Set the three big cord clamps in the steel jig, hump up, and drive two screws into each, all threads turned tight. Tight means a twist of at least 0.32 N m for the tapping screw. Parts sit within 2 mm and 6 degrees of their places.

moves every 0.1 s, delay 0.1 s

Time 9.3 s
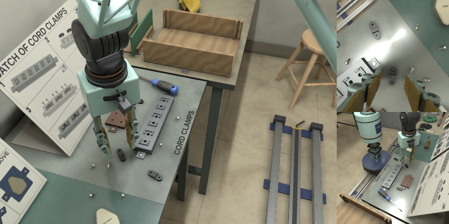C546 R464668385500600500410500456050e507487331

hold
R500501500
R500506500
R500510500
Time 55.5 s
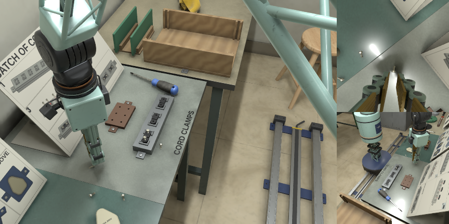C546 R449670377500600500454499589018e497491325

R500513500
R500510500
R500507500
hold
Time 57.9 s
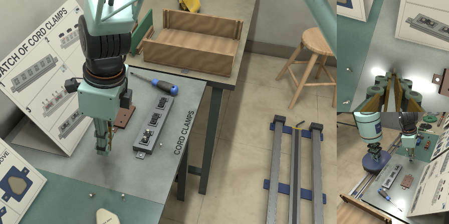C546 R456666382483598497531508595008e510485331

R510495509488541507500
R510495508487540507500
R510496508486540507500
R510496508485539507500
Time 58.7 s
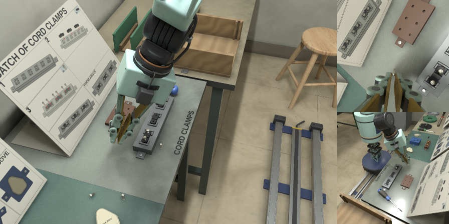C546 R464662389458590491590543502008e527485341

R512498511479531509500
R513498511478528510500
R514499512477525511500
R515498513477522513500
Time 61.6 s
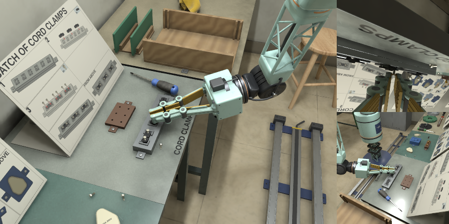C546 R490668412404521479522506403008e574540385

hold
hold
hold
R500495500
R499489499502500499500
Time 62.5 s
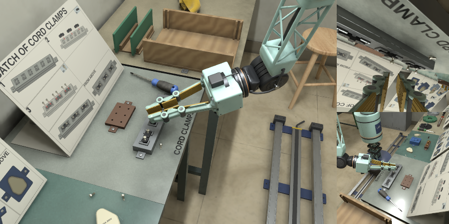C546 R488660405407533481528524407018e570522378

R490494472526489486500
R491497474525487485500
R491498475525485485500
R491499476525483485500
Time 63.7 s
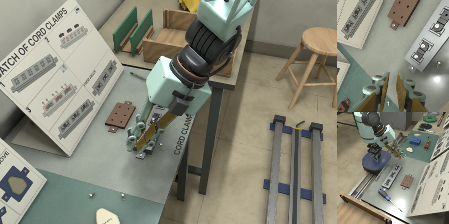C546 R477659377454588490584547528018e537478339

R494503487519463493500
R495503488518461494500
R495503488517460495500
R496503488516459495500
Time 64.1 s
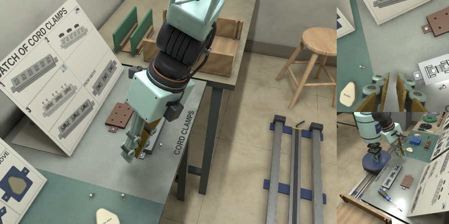C546 R474660372467594493552525582018e528475332

R496503489515458495500
R496503490514457495500
R496503490512457496500
R496503490511456496500
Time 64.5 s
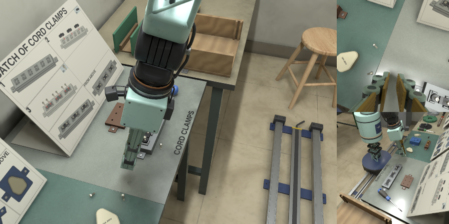C546 R472662367477597495491503600018e522474327

R496503491511456496500
R496503491510456496500
R496503490508456495500
R496504490507456495500
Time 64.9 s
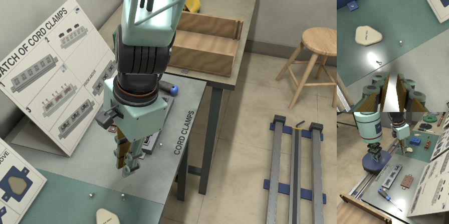C546 R471663363485599497429492570018e516474323

R496505490507455495500
R496505490506455495500
R496505489504455495500
R496507489503457494500
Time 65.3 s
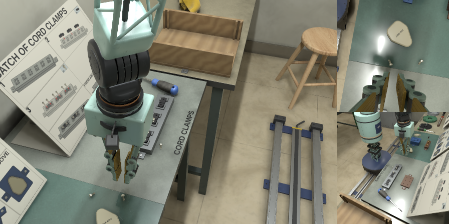C546 R469665359494600499400494507018e509476319

R496508491502467495500
R497507493502478497500
R500504497501489499500
R500501499500497500500
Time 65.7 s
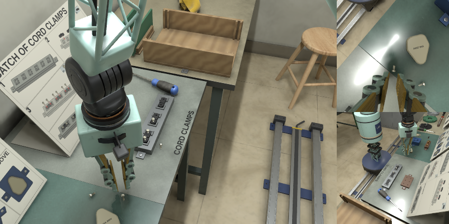C546 R468668356500600500405500470018e504478317

hold
hold
R500507500500500500500
R500514500
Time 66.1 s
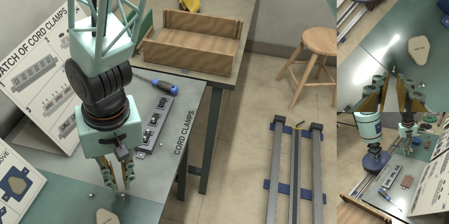C546 R468669356500600500405500469018e504478318

R500516500
R500513499
R500509500500500500500
R500507500
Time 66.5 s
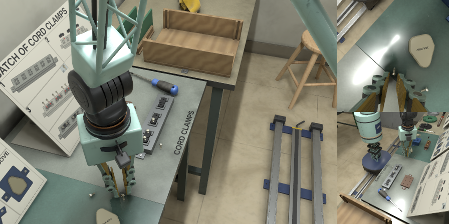C546 R468675356500600500405500469018e501483320

hold
hold
hold
R500501500500500500491
R500501500500500500491
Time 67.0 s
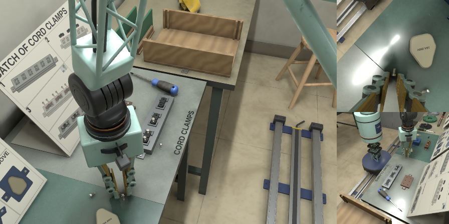C546 R468675356500600500405500469018e501483321

R500501500500500500491
R500501500500500500489
hold
hold
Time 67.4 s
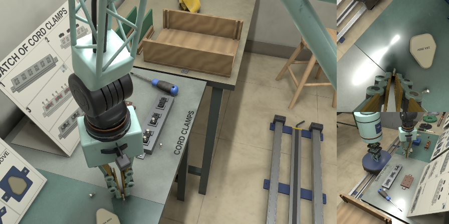C546 R468676356500600500405500469008e501483321

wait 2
R500497500
R500494500500502500500
R502489503499512501500
R503485507499524503500
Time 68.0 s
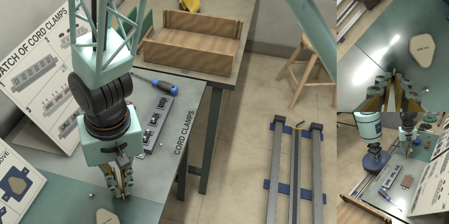C546 R468674356500600500404500473008e502481320

R504485510498534504500
R504489511497541505500
R504493511496543505500
R504492511495543505500
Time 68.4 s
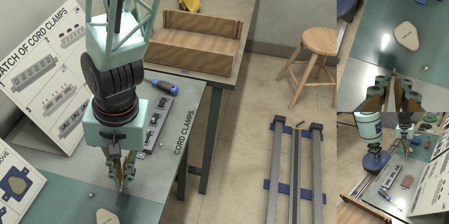C546 R469668360493600499404494528008e510478322

R504493511494542505500
R504495510493542504500
R504495510492543504500
R504495510492542504500
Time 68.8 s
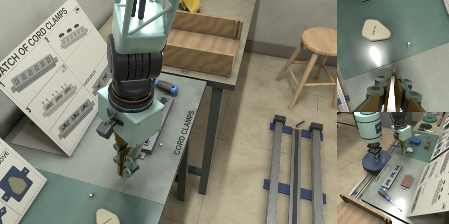C546 R471666364485599496442494581008e516476326

R504495510491542504500
R503496510490542504500
R504496510489541503500
R504497510488541503500
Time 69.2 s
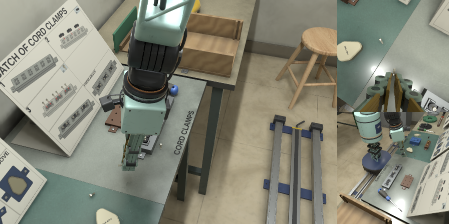C546 R473664369477597495504506600008e522476329

R504496511487540504500
R505496512486540505500
R505496512485539505500
R505497512484538505500
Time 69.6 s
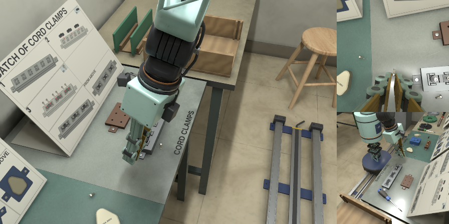C546 R475662373469595493554524581008e527476333

R505496513482537505500
R506496514482536506500
R507497515481534507500
R507497516480532508500
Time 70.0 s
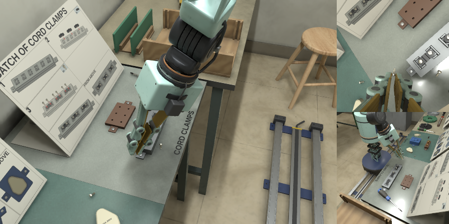C546 R477660379457590490585544530008e535479339

R507497518478530509500
R507497519478527510500
R508498520478525510500
R508498521477523511500
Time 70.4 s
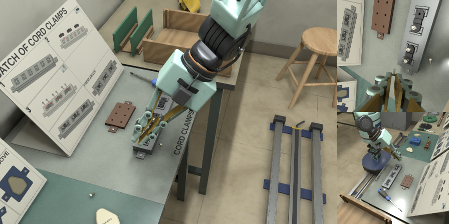C546 R481659387440578486578554467008e549487352

R509498521477520512500
R509499523477518513500
R509500524477517513500
R510501525476515513500
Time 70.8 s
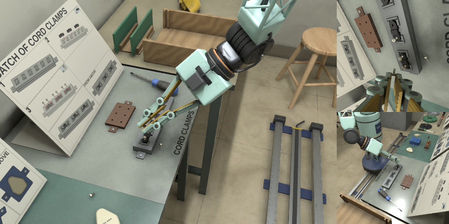C546 R484658397423561481554545429008e561501365

R510502526476513514500
R510503528476511514500
R510506530475510514500
R510510530475509513500
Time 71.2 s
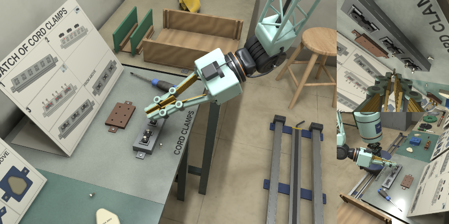C546 R489658409411539478532522408008e571523378

R507514523481507510500
R504516514488505507500
R501511505494504503500
R500505501
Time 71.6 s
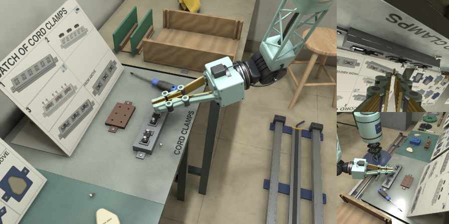C546 R492664418405521477524500403008e576541385

hold
hold
R499504501
R499507502
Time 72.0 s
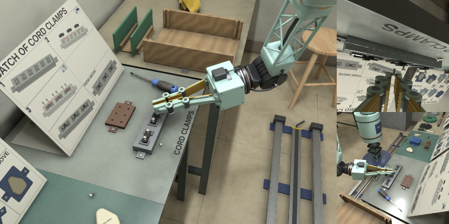C546 R492664418405522478522500402008e576540385

R499507501
R500505500
R500504500
R500503500
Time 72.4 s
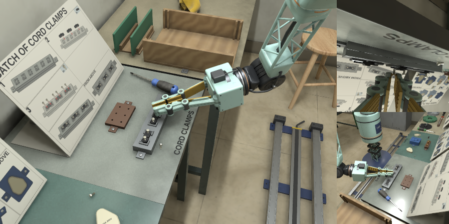C546 R492667419405521478523500403008e576543386

hold
hold
R500501500500500500510
hold
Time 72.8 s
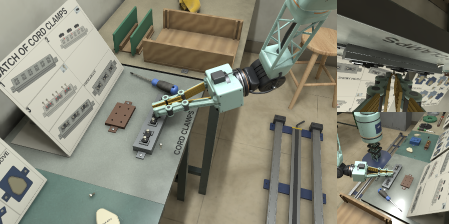C546 R492668419405521478522500403010e576543386

hold
hold
hold
hold
R500495500
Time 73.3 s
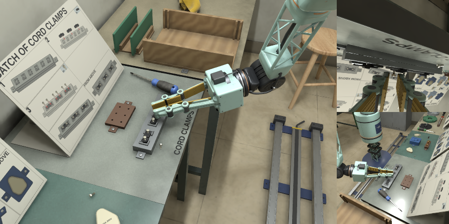C546 R492668419405521478522500403018e576543386

R499490498500500499500
R493487488498501493500
R485488476495502487500
R478490466495503482500
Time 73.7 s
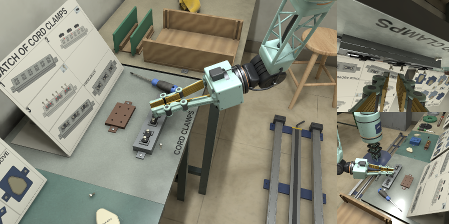C546 R488663413407529479520494402018e572531382

R476494463495503479500
R476496462497502477500
R477498464500501476500
R478498465503500476500
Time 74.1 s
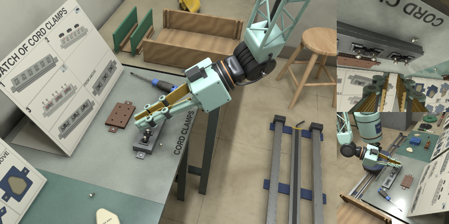C546 R479662399416552482512485402018e561512371

R478498466504499477500
R479499467506497478500
R479500468508494478500
R478501469510492479500
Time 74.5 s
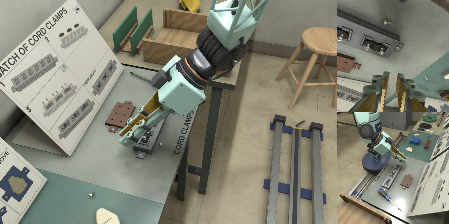C546 R470661385437576486509489401018e543491353

R478501470511489480500
R479502471511486482500
R481503473511483483500
R482503475510482485500
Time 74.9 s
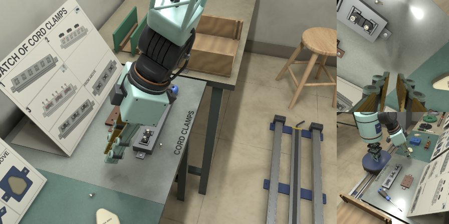C546 R461662372462592491525501403018e524480335

R483504476509481487500
R484504477508481488500
R484505477506481489500
R484506476505482488500
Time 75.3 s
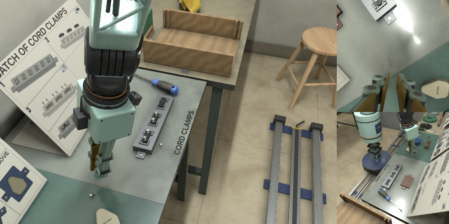C546 R453663360484599496555506417018e506478319

R484508476505483488500
R485509479504486490500
R489510484503491492500
R494507491501496496500
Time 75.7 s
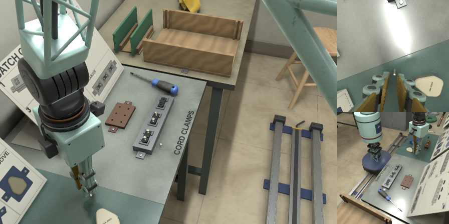C546 R447667352498600500571501429018e495481312

hold
hold
hold
R500508500500501500500
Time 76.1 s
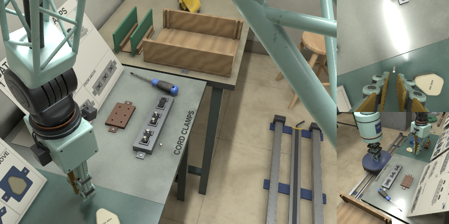C546 R446668350500600500572500431018e492482310

R500514500500502500500
R499516500500502500500
R500512500
R500510500
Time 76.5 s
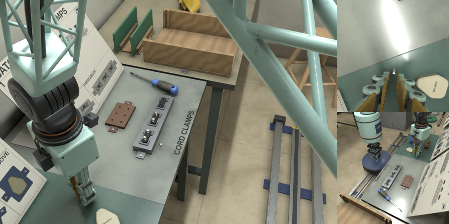C546 R446674350500600500570500429018e489486312

R501508500
hold
R500501500
hold
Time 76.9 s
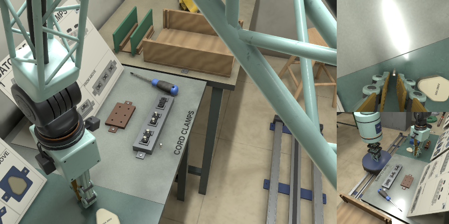C546 R446675350500600500570500429018e489487313

hold
R500501500500500500491
R500501500500500500491
R500501500500500500491
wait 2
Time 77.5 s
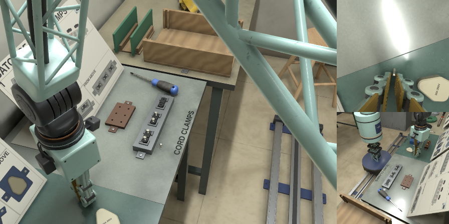C546 R446676350500600500570500429009e489488313

hold
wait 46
R500498500
R501494502500501501500
R507488512499506504500
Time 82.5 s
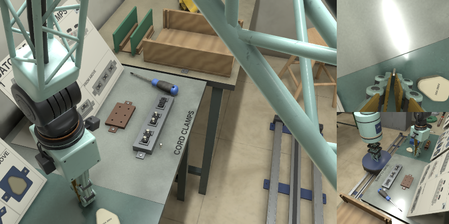C546 R446675351500600500570500429009e489487313

R514484522497512508500
R518484528495516511500
R518487529494519512500
R518491528494520511500
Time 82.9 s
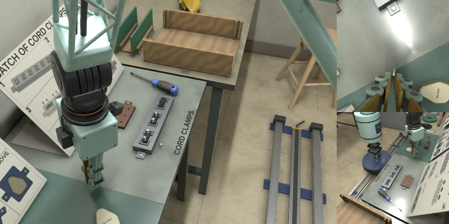C546 R452669360488599497555504416009e500482319

R517492527493519511500
R516492526492518511500
R517493527492518512500
R519493530490517514500
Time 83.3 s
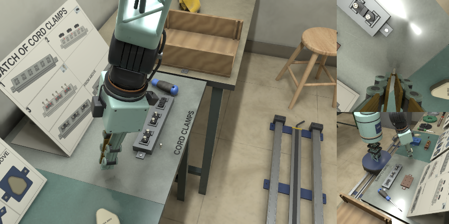C546 R459665371470595493528501404009e515481330

R522493534489516517500
R523493537489512519500
R524493538490509521500
R524494539491505522500
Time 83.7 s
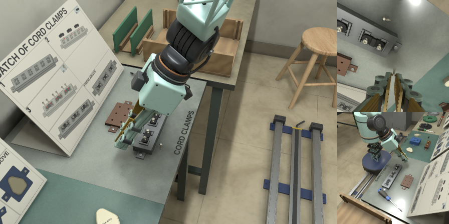C546 R469662386446583487508490401009e533485345

R524496538492502523500
R524497538495500523500
R524498539497499524500
R525499541499498524500
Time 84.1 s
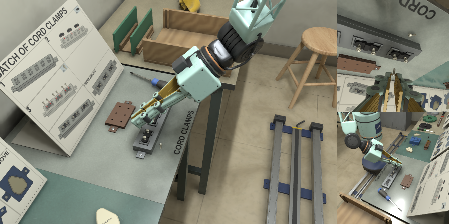C546 R481659405420558482511484402009e559506368

R526502543501497524500
R526503542504496524500
R524507540506497523500
R518512530506498518500
